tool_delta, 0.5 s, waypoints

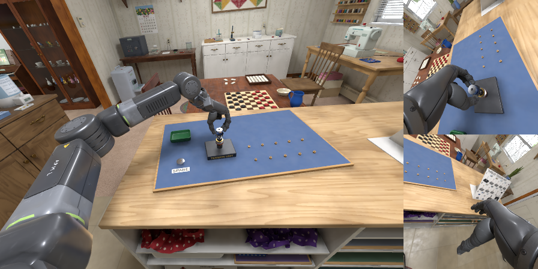R 411 193 66, 0 100 0, 52 0 86, 96, tips 15 -12 123, 21 106 124, 4 106 125, -13 107 122, -28 104 102. L 38 364 517, -1 100 0, -89 -1 -45, 28, tips 15 -25 124, 24 -68 125, 7 -69 125, -10 -41 61, -22 -40 55. Base. Head 31 29. Camera 493, -5 60 80, 100 8 0

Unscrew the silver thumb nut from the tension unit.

R500500500 L500499500502501591476t500485497i499508499m499508499r500501503l501501502
